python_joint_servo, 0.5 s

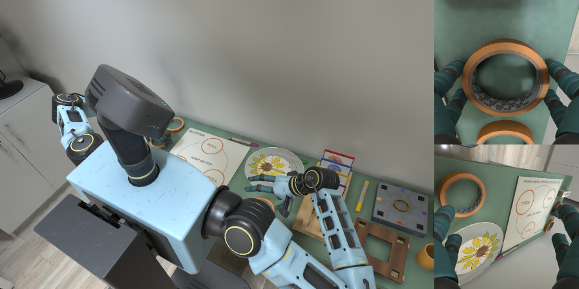R joints -29 62 21 140 -80 77 113, 299 -184 167, 1 67 -75, -20 73 65, 110, tips 19 -63 131, 19 63 131, -19 63 131, -19 -63 131. L joints 92 70 -121 92 -91 61 112, 443 413 18, 0 0 -100, 0 100 0, 86, tips 19 50 131, 19 -52 131, -19 -53 131, -19 51 131. Torso joints 711. Base. Camera -152 -349 923, 55 40 -73, 49 -87 -10
right.servo_j([-0.505, 1.080, 0.368, 2.437, -1.401, 1.338, 1.976])
right.gripper.move(0.110)
right.move_thumb(0.019, -0.063, 0.131)
right.move_index(0.019, 0.063, 0.131)
right.move_middle(-0.019, 0.063, 0.131)
right.move_ring(-0.019, -0.063, 0.131)
left.servo_j([1.598, 1.230, -2.105, 1.613, -1.588, 1.059, 1.954])
left.gripper.move(0.086)
left.move_thumb(0.019, 0.050, 0.131)
left.move_index(0.019, -0.052, 0.131)
left.move_middle(-0.019, -0.053, 0.131)
left.move_ring(-0.019, 0.051, 0.131)
torso.move(0.711)
base.move(0.000, 0.000, 0.000)

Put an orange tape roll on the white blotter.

right.servo_j([-0.507, 1.078, 0.370, 2.439, -1.402, 1.338, 1.975])
left.servo_j([1.643, 1.264, -2.087, 1.656, -1.591, 1.120, 1.959])
left.gripper.move(0.062)
left.move_thumb(0.019, 0.036, 0.131)
left.move_index(0.019, -0.029, 0.131)
left.move_middle(-0.019, -0.029, 0.131)
left.move_ring(-0.019, 0.029, 0.131)
